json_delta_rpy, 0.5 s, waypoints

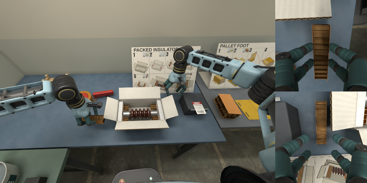R 505 -254 928, -19 2 -98, 12 99 0, 43, tips 19 -30 131, 19 29 131, -19 29 131, -19 -29 131. L 391 192 924, 0 -5 -100, -99 12 -1, 25, tips 18 21 130, 19 -21 131, -19 -21 131, -19 21 131. Base. Head -6 50. Camera 131 -8 1408, 64 -7 -77, -10 -99 0

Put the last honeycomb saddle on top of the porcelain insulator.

{"right": {"position": {"x": -0.3, "y": 0.4, "z": 0.3}, "grip": 0.39, "thumb": {"thumb_x": 0.0, "thumb_y": -0.2, "thumb_z": 0.0}, "index": {"index_x": 0.0, "index_y": 0.4, "index_z": 0.1}, "middle": {"middle_x": 0.0, "middle_y": 0.4, "middle_z": 0.1}, "ring": {"ring_x": 0.0, "ring_y": -0.4, "ring_z": 0.1}}, "left": {"position": {"x": -13.1, "y": -30.1, "z": 90.1}, "rotation": {"roll": 6.0, "pitch": 0.6, "yaw": -37.4}, "grip": 0.09, "thumb": {"thumb_x": 0.0, "thumb_y": -5.3, "thumb_z": -1.9}, "index": {"index_x": 0.0, "index_y": 8.3, "index_z": -2.8}, "middle": {"middle_x": 0.0, "middle_y": 9.3, "middle_z": -2.7}, "ring": {"ring_x": 0.0, "ring_y": -8.7, "ring_z": -2.9}}}
